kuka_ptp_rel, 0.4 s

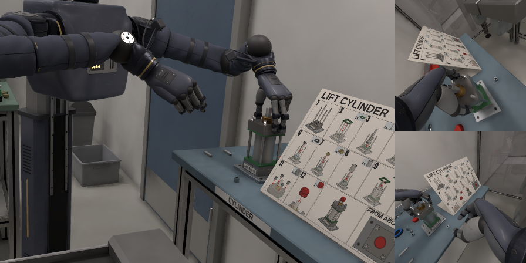R joints 82 56 -80 132 47 -56 112, 495 -64 205, 12 69 -71, 99 -17 0, 12, tips 15 28 125, 15 66 126, 6 43 74, -10 40 66, -21 39 59. L joints 72 44 -63 101 65 -72 23, 593 152 145, 0 0 -100, -87 49 0, 70, tips 15 -5 125, 24 -89 126, 6 -90 125, -9 -40 60, -21 -39 55. Torso joints 677. Base. Camera 1055 -956 427, -51 82 -26, 84 54 9

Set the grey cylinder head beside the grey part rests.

R: PTP_REL {A1 0.01, A2 0.07, A3 0.03, A4 0.18, A5 -0.06, A6 -0.08, A7 0.09}
R: GRIP(11.7)
L: PTP_REL {A1 1.41, A2 -0.16, A3 0.67, A4 0.07, A5 1.07, A6 -1.58, A7 0.02}
L: GRIP(54.7)
L: SET_index({index_x -0.7, index_y 1.1, index_z -0.2})
L: SET_ring({ring_x 0.1, ring_y -0.9, ring_z -2.1})
L: SET_little({little_x -0.6, little_y -0.8, little_z -2.4})
